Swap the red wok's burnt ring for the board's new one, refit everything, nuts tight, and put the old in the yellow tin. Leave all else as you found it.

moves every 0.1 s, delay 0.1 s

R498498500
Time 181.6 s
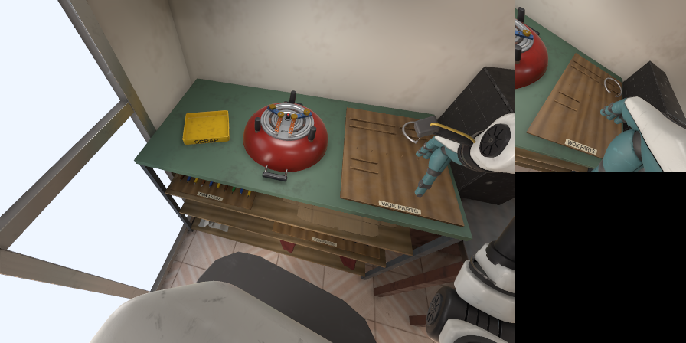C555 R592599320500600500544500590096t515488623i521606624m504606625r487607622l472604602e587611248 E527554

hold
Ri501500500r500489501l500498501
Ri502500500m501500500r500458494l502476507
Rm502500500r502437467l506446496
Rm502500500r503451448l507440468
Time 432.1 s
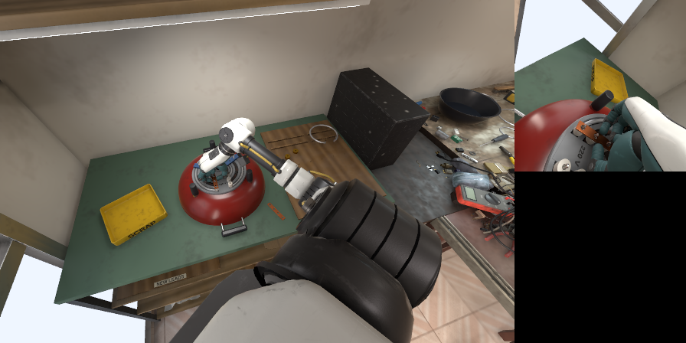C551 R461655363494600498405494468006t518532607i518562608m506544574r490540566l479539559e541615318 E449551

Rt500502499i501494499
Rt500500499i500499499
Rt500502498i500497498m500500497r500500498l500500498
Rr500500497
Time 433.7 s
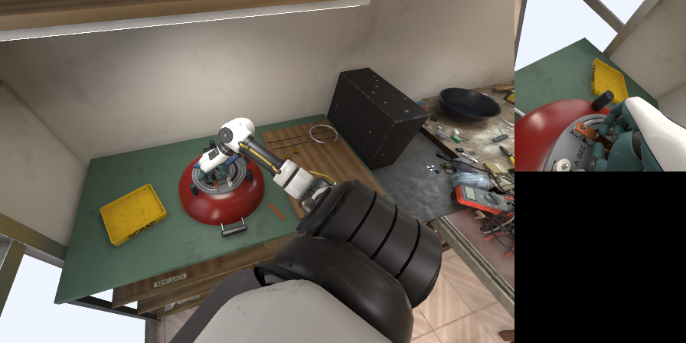C551 R461654363494600498406494468003t518533606i519558608m506545564r490542558l478541553e541614319 E449551

R499470498
R495468494
R490472488
R481482477499501500500
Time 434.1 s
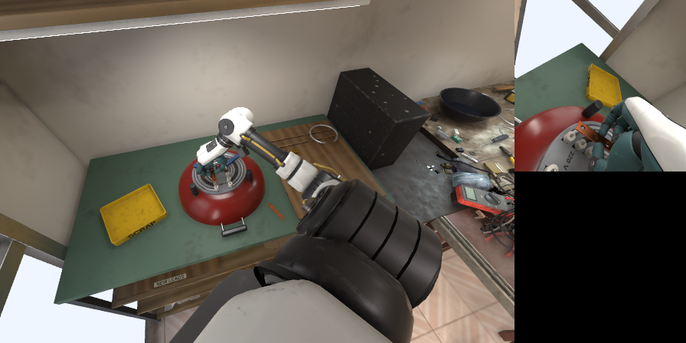C551 R460643362494600499406494467003t518533606i519558608m506545564r490542558l478541553e542612321 E449551

R472491468
R465497461
R463500459
R464506459
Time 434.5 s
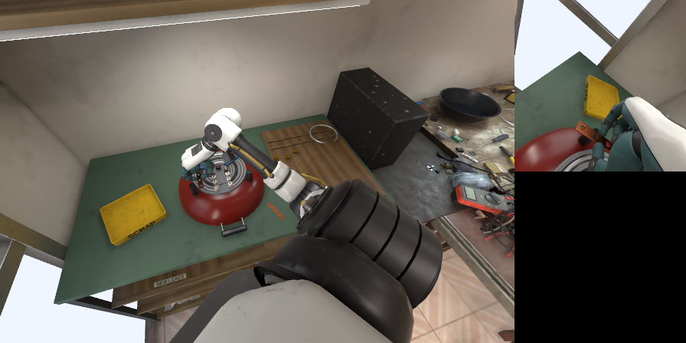C551 R448640349494600498405493468003t518533606i519558608m506545564r490542558l478541553e528622311 E449551

R466514461
R472527468501501499500
R478539474
R483547479500501500500
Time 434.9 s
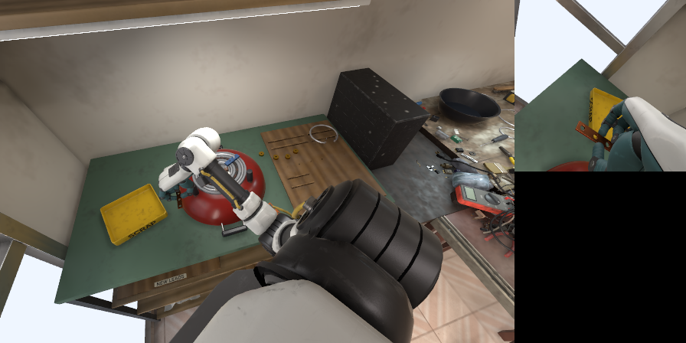C551 R436648335495600498405494469003t518533606i519558608m506545564r490542558l478541553e512630292 E449551

R485549481
R486548483
R486547483
R489542487
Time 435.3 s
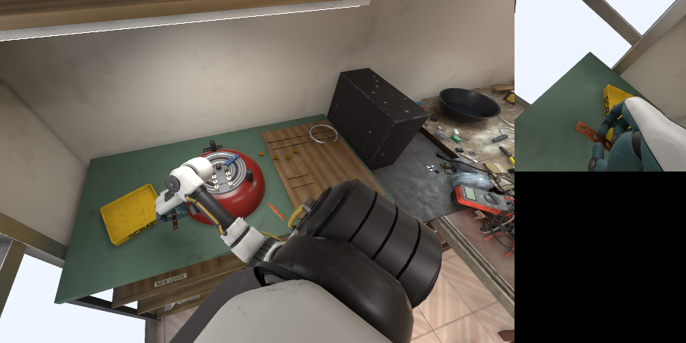C551 R430668328495600498405494470003t518533606i519558608m506545564r490542558l478541553e508631281 E449551

R493535491
R497525496
R499517498
R499508499
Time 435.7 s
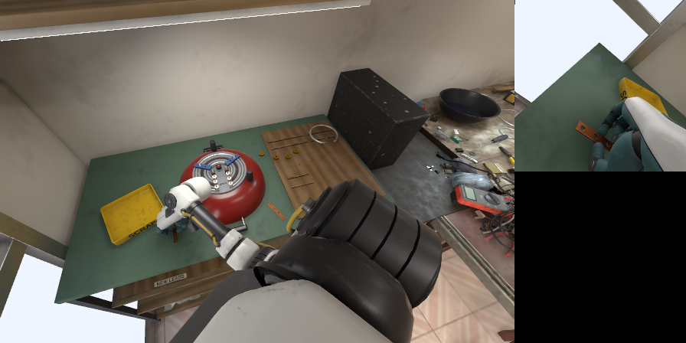C551 R428681325495600498405494470003t518533606i519558608m506545564r490542558l478541553e507631279 E449551

hold
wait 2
R500499499
Rt500502499i500496498
Rt500501500i500499500
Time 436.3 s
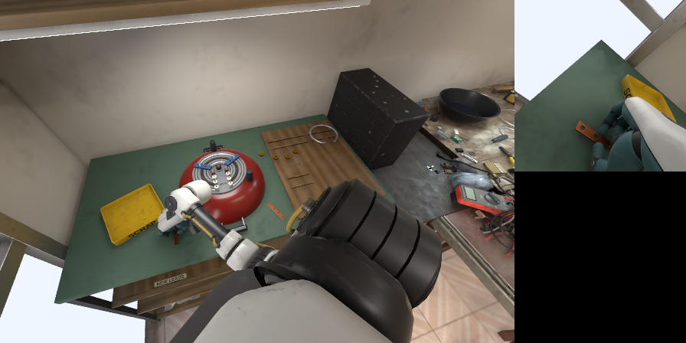C551 R427684325494600498405494470003t518533606i519558608m506545564r490542558l478541553e507631279 E449551

Rt500499500i500501500
Rt500496500i500503499
Rt500495500i500505499
Rt499492501i499509499m500499504r500500503l500500502
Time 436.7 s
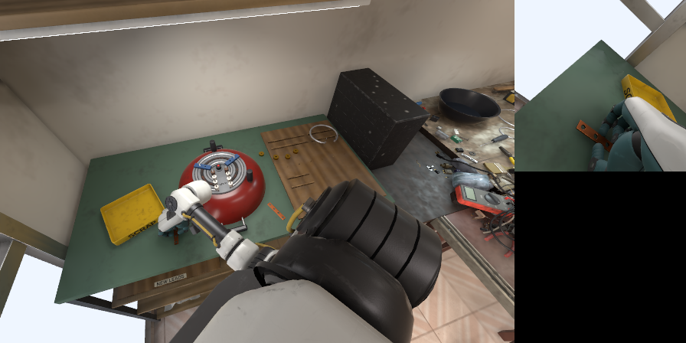C551 R427684325494600498405494470007t518530607i518560608m506545564r490542558l478541553e507631279 E449551

Rt499496500i499507500m500500506r500500504
Rm500500506r500499503l501498505
R500493499t500499499i500502500m500500505r500500502l501499504
R500484500i500501500m500499504r500500502l501499504
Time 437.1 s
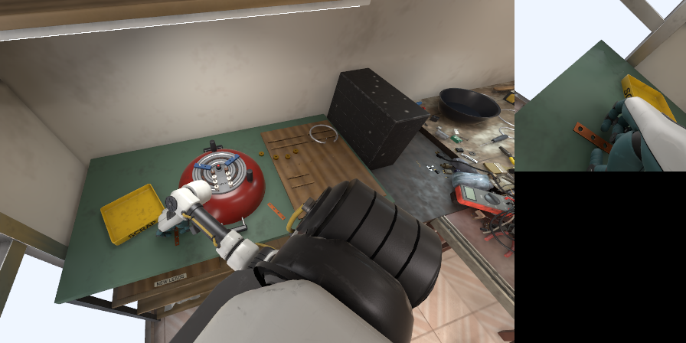C551 R427684325494600498405494470016t517525607i517568608m506544571r490541561l479539556e507631279 E449551

R502472505500503500500r500500502l500500502
R504460512500507499500r500500502
R506452517500511499500r500500502l500500501
R507448520499516499500
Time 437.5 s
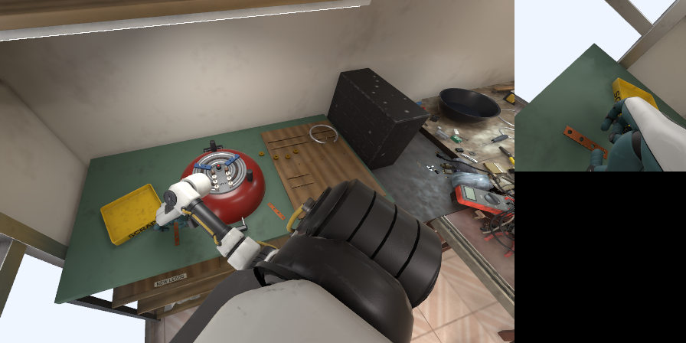C551 R429671328495600498403495476017t517524606i517569608m506543574r490541564l479539559e508631281 E449551

R507451519499518499500r500499501
R505454517499520499500r500499501
R505459515499520499500
R505465515499520499500
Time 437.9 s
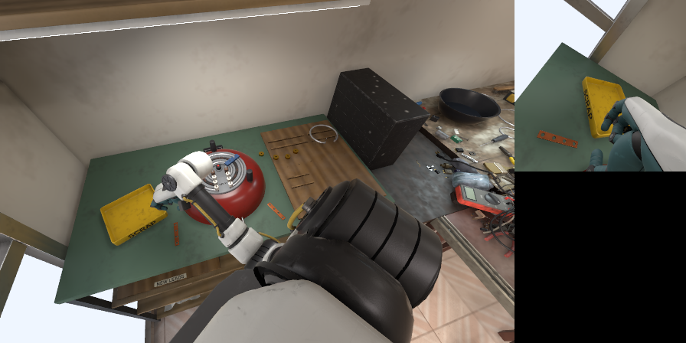C551 R431652336495600498400495502017t517524606i517569608m506543574r490540566l479539560e507631284 E449551

R506471517500521499500
R506478519500521499500
R506484520499520499500
R507489521499520499500
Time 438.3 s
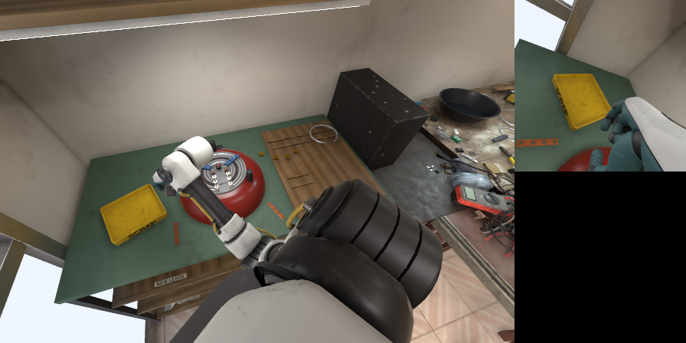C551 R434642344496600499405496530017t517524606i517569608m506543574r490540566l479539560e506630287 E449551

R507493522500521499500
R508496522500521499500
R508498522500520499500
R508499523500520499500
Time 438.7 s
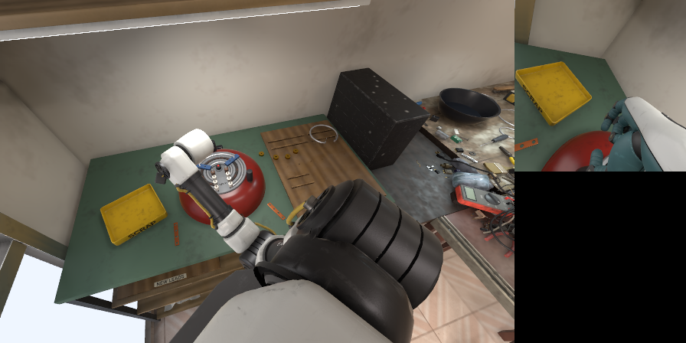C551 R437640353496600498418498557017t517524606i517569608m506543574r490540566l479539560e505629289 E449551

R507499523500520499500
R507498523500521499500
R508498522500521499500
R508498522501520499500
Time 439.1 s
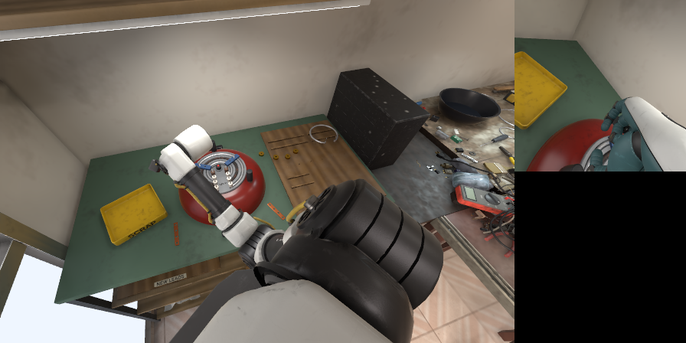C551 R440640363497600498437499578017t517524606i517569608m506543574r490540566l479539560e503627293 E449551

R508499523501520499500
R508499523500521499500
R508498522500521499500
R508499521500520499500
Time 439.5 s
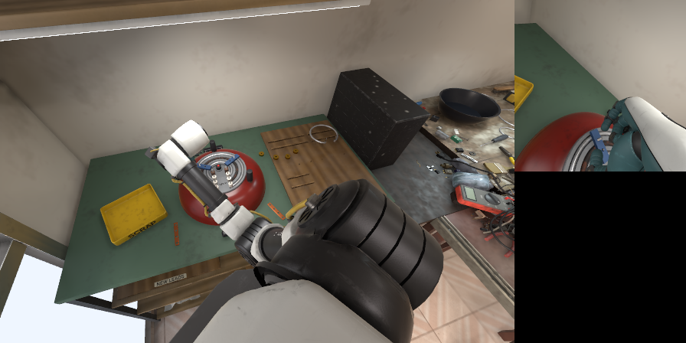C551 R443640373498600499462500593017t517524606i517569608m506543574r490540566l479539560e501625297 E449551

R506501518500520499500
R505506514500521499500
R503511508501521499500
R501515502501520499500
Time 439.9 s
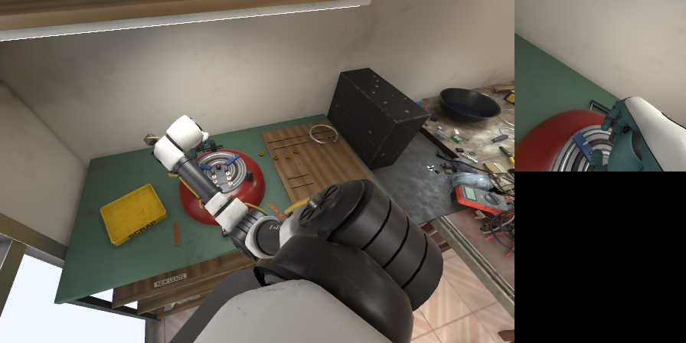C551 R445642380499600499490501600017t517524606i517569608m506543574r490540566l479539560e497623299 E449551

R500516499501519499500
R500515498500518499500
R500511498500514499500
R500504499
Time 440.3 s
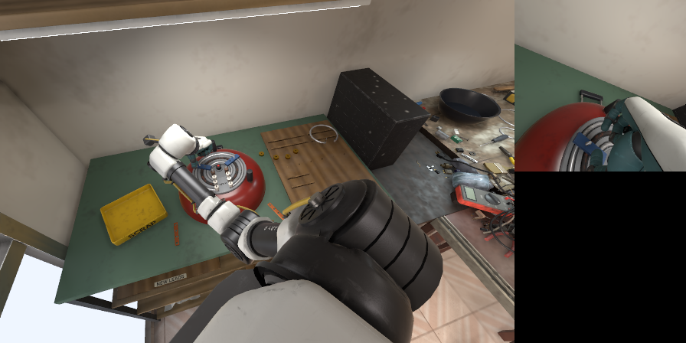C551 R446649380500600499517501599017t517524606i517569608m506543574r490540566l479539560e493621298 E449551

R500500499
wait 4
R500498498
hold
hold
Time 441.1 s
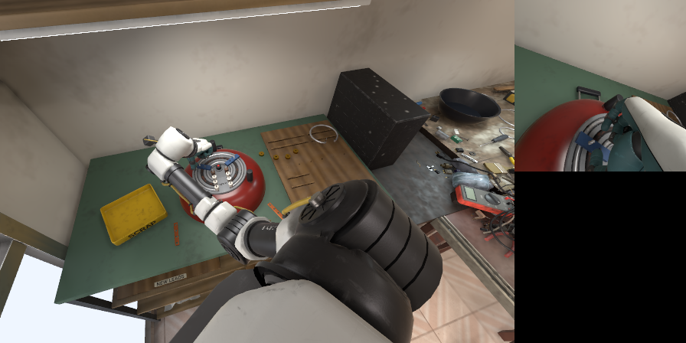C551 R446650380500600500520500598017t517524606i517569608m506543574r490540566l479539560e492621297 E449551

hold
R501504498
R501510499
R501513499
R500512499501501501500
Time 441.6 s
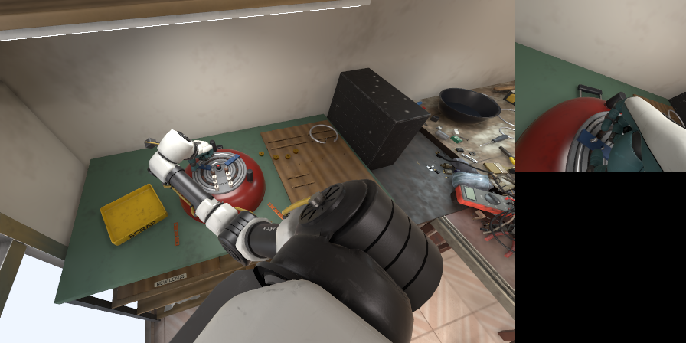C551 R446653380500600499520500598017t517524606i517569608m506543574r490540566l479539560e493622297 E449551

R500512499
R500511498
hold
R500501498
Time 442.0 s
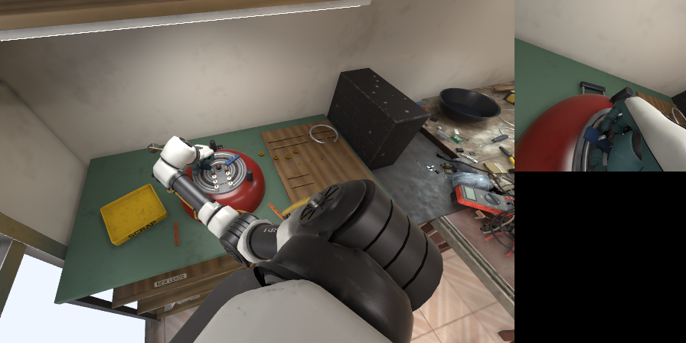C551 R446658380500600500520500598017t517524606i517569608m506543574r490540566l479539560e494623296 E449551

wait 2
Rt500505500i500495500
hold
Ri500495500
Rt500502500i500495500
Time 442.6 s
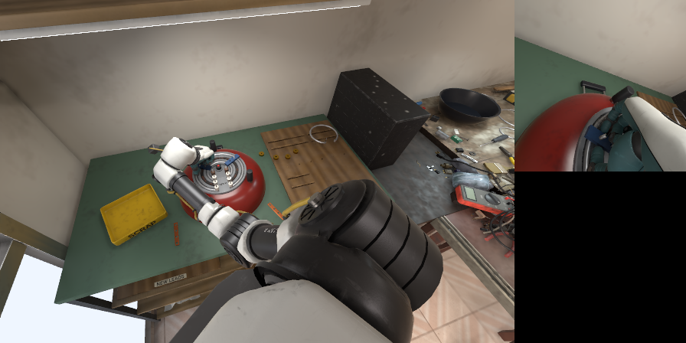C551 R446658380500600500520500598010t517529606i518564608m506543574r490540566l479539560e494623296 E449551

Ri500495500
Rt501502500i501495500
Rt500503500i500500499
Rt500504500
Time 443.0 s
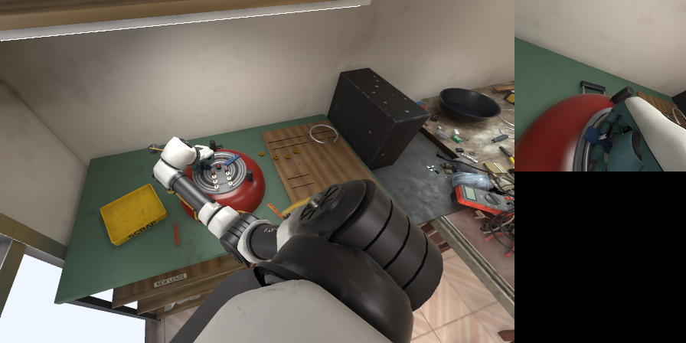C551 R446658380500600500520500598006t518531606i518561609m506543574r490540566l479539560e494623296 E449551

Rt500500499i500496498
Rt500502499i501493498m500500498r500500498l500500498
Rt501504498i502491497m500500497r500500497l501500497
Rm500500497r500500497
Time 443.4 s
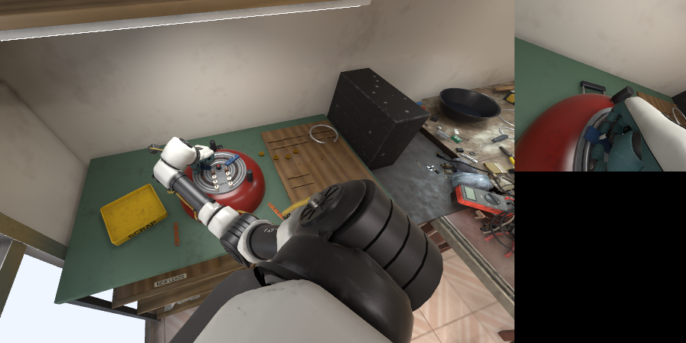C551 R446658380500600500520500598005t518532606i518561608m506543572r490540564l479539558e494623296 E449551

R500499498500499500500m500500497r500500497l501501497
Rm500500497r500500497
Rm500500497r500500497l500500498
Rt500505497m500500497r500500497l500500498
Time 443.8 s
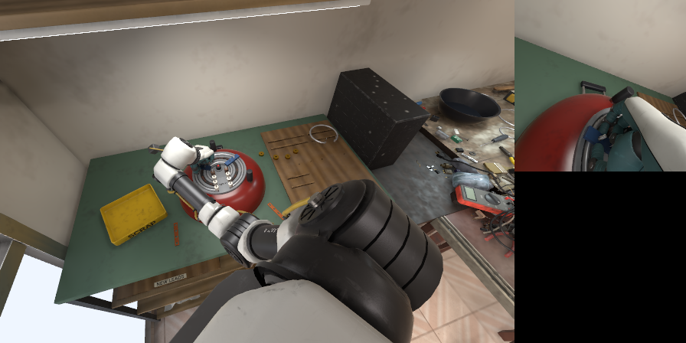C551 R446658380500600500520500598005t518532606i519561608m506543568r490540560l479540555e494623296 E449551

hold
Rm500500497r500501498l500501498
hold
hold
R500493498m500501498r499501499l500501499
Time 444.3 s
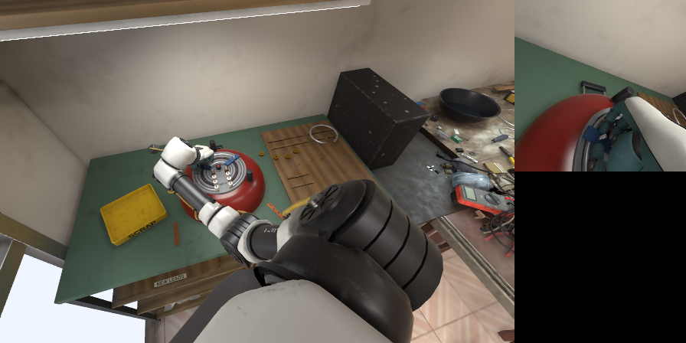C551 R446658380500600500520500598005t518532606i519561608m506543564r490541558l479541552e494623296 E449551

R500488498
R500480499
R500475498t500504498m500501500r500501499l500500499
R501466498500499500500
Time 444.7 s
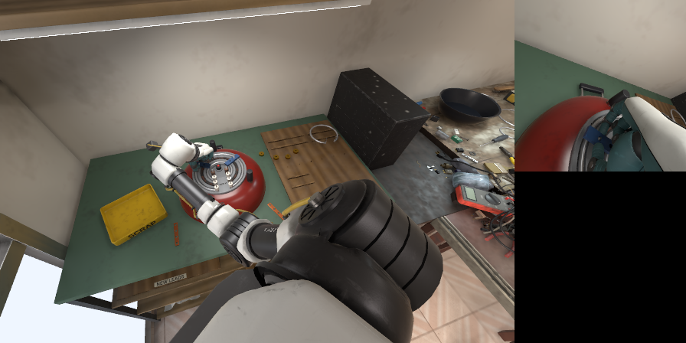C551 R446652380500600500520500598005t518532606i519561609m506545563r490542557l478542552e493622297 E449551

R504462496
R513468490
R524480482500499500500
R535490474500498499500
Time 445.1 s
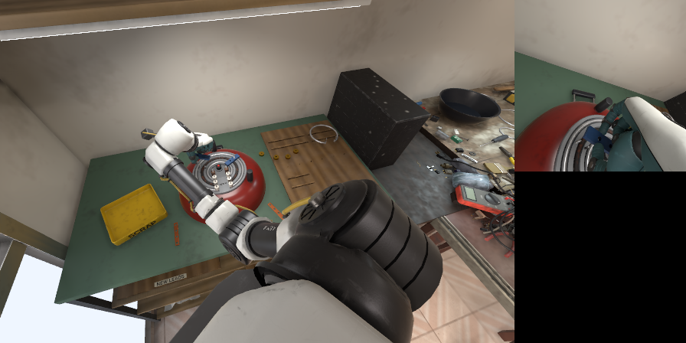C551 R451641377499600500518500598006t518532606i519561609m506545563r490542556l478541551e496623296 E449551

R542495469
R544498467500499500500
R544499466500499500500
R544499466
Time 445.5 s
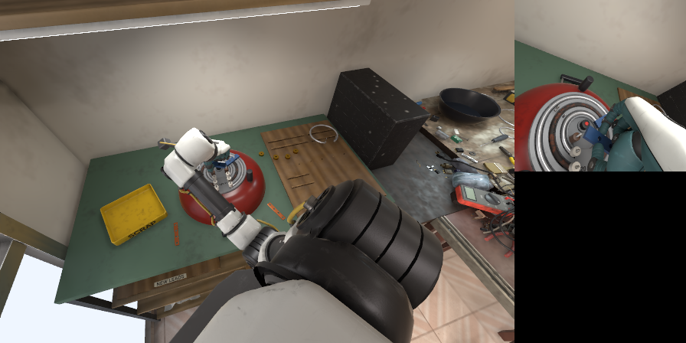C551 R468640365499600501516500599006t518532606i519561609m506545563r490542556l478541551e511631288 E449551

R544499467500498500500
R544499467
R544500467
R543506467499499499500
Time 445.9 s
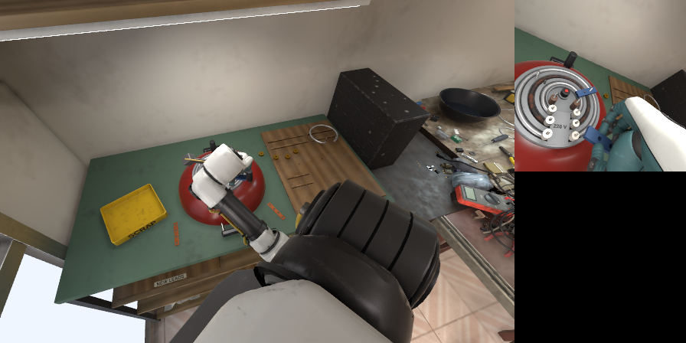C551 R486640352499600501514499599006t518532606i519561609m506545563r490542556l478541551e533633279 E449551

R539514470499498499500
R532527475
R524539480500498500500
R518548485
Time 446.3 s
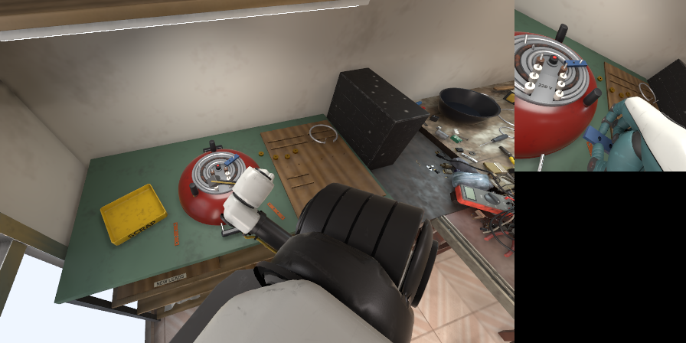C551 R500650342500600500512500599006t518532606i519561609m506545563r490542556l478541551e555628268 E449551

R515551488500499500500
R514550489500499500500
R513549489
R510543491500499500500
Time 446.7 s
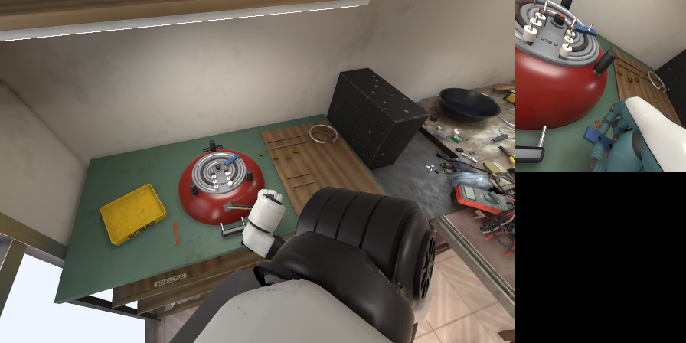C551 R506671337500600500510500599006t518532606i519561609m506545563r490542556l478541551e564624258 E449551

R506535494
R502526498500499500500
R500518499
R498509500
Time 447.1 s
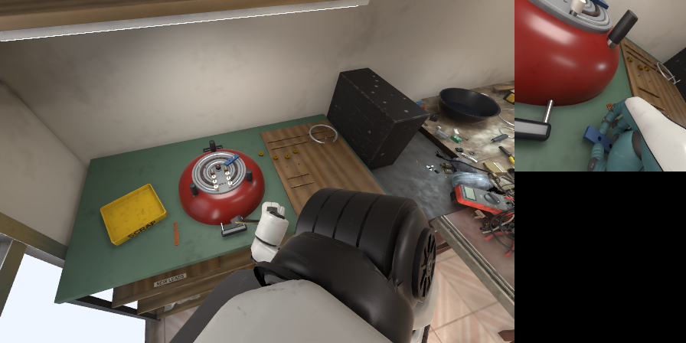C551 R508683336500600500509500600006t518532606i519561609m506545563r490542556l478541551e564623256 E449551

hold
hold
hold
Rt500502499i500496498
R499499500t500500501i500499500
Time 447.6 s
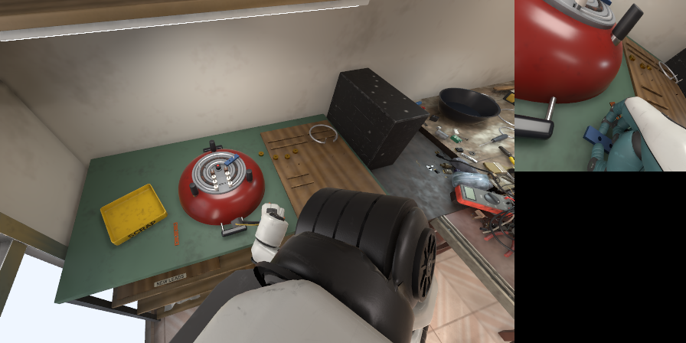C551 R508684336499600500509500600006t518532606i519561609m506545563r490542556l478541551e563624256 E449551

R499499500500499500500t500498500i500502500
Rt500496500i500504500
Rt499491500i499509499m500499503r500499502l500499501
Ri499508499m500499507r500497503l501497503
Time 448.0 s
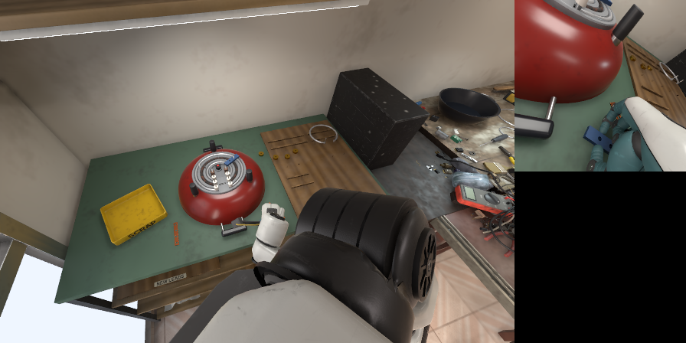C551 R508684336499600500508500600013t518527607i518565608m506545564r490542557l478541551e564623256 E449551

Rt499497500m500498507r500499506l501498505
Ri499501500m500500506r500499504
Rt500502500m500500504r500500503
R498499501i500499500m500500503r500500502l500500502
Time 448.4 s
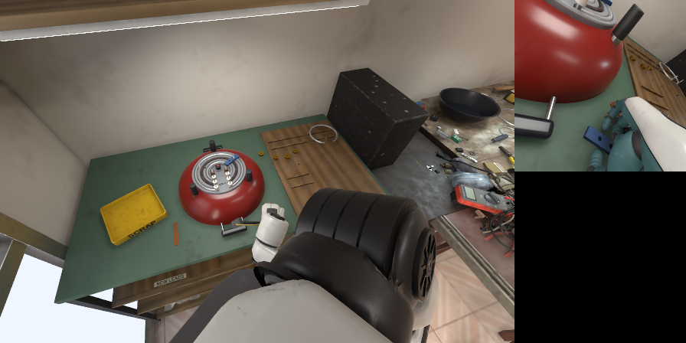C551 R508684336499600500508500600018t517524607i517570608m506544572r490540562l478539556e564623256 E449551

Ri500499500m500500502r500500502
Rr500500502l500500502
Rr500500502l501500502
Rr500500502
hold
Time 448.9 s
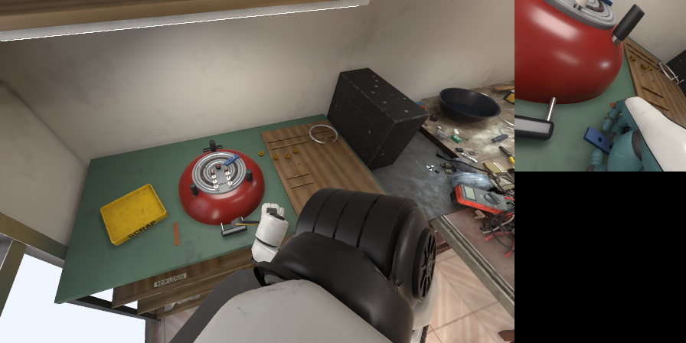C551 R508684336499600500508500600016t517525607i517569608m506544574r490540565l479539559e564623256 E449551

R498494500
R497486500
R493473503500499499500
R487461506500498499500
R481452509500497500500
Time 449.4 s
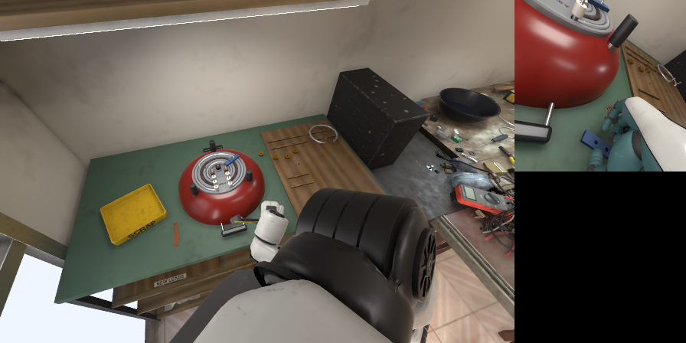C551 R507677337500600500508500600016t517525607i517569608m506544574r490540566l479539559e563624258 E449551

R478448510500496500500
R478447510500496500500
R478447510500496500500
R478450515500494500500
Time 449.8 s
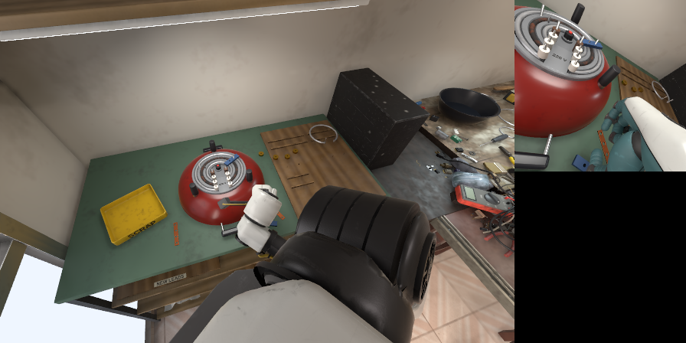C551 R499656341499600500502500600016t517525607i517569608m506544574r490540566l479539559e556628266 E449551

R476456524500491499500
R477468535500487499500
R478482545500483500500
R480492552500481500500
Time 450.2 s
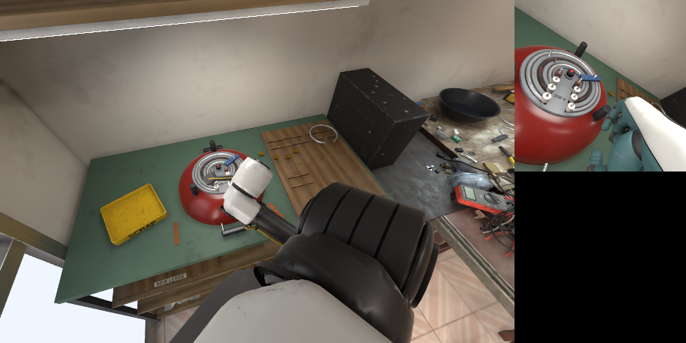C551 R490641352500600500488500599016t517525607i517569608m506544574r490540566l479539559e555625291 E449551

R481497554500480500500
R480498554500480501500
R480499553500480501500
R481499550500481501500
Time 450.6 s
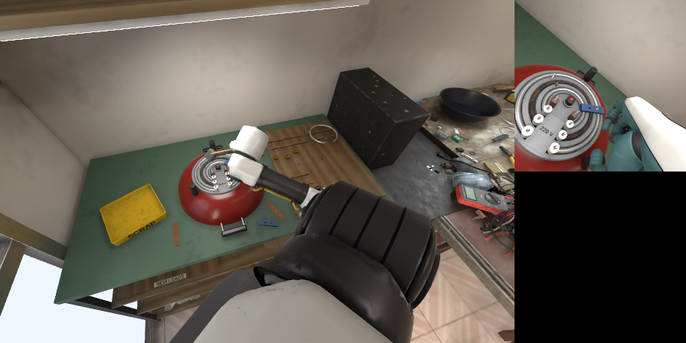C551 R482640373500600500461501592016t517525607i517569608m506544574r490540566l479539559e557613312 E449551

R483500546501482501500
R487506536501483501500
R492517521501483501500
R497523508501483501500
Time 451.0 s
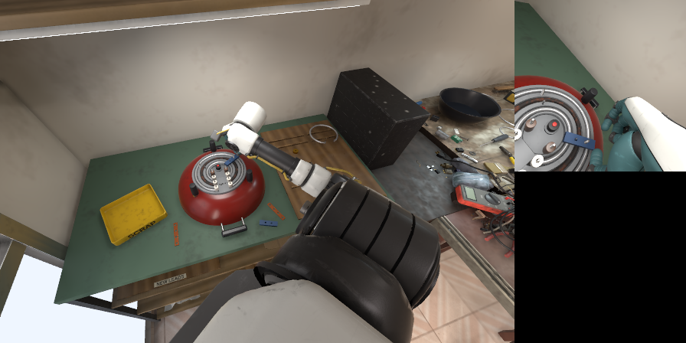C551 R477641390500600499439501579016t517525607i517569608m506544574r490540566l479539559e550611319 E449551

R499523501501485501500
R500516499501490500500
R499508499500495500500
R499501499
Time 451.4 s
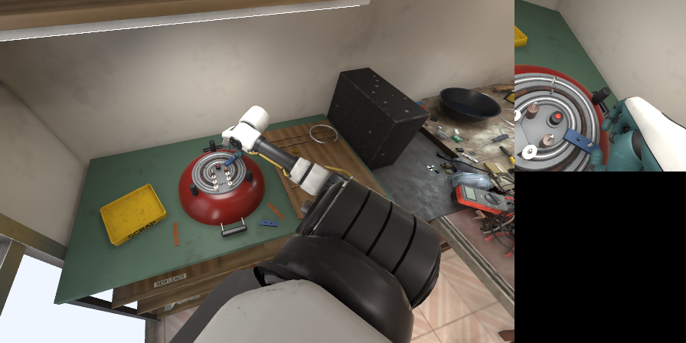C551 R476650392500600500426500567016t517525607i517569608m506544574r490540566l479539559e550611319 E449551

hold
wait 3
R500498498
hold
hold
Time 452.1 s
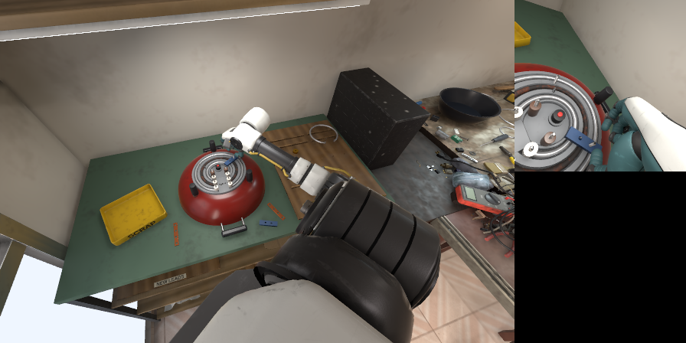C551 R476650391500600500425500566016t517525607i517569608m506544574r490540566l479539559e550611319 E449551

hold
R500504498
R500510498
R500514498
R499513499501500499500
